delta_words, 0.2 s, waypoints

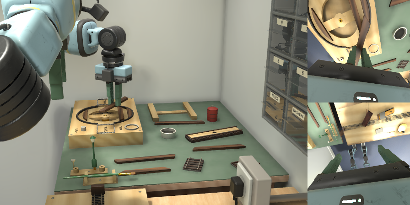R -181 197 720, 0 100 0, 17 0 -99, 110. L -130 397 1223, 0 100 -1, 90 0 -43, 16. Base. Camera 1316, 0 31 95, 100 0 0

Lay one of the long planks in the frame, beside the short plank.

R right 0 L left 5 down 11 away 23 ccw 9 close 5 B500500500
